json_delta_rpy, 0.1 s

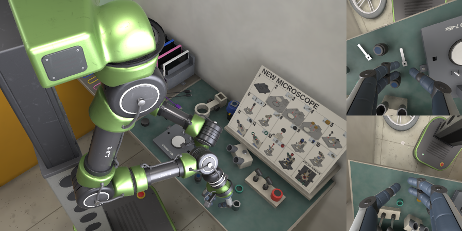R 306 -300 856, 0 0 -100, -51 86 0, 15, tips 0 -17 145, 12 15 147, -12 15 147. L 370 -80 791, -2 -11 -99, 13 99 -11, 20, tips 0 19 145, 12 -18 147, -12 -18 147. Base. Camera -59 -692 1991, 28 56 -78, 89 -45 0

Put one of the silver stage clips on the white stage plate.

{"left": {"position": {"x": 0.0, "y": -1.7, "z": -3.4}, "rotation": {"roll": 0.2, "pitch": -0.1, "yaw": 2.0}}}
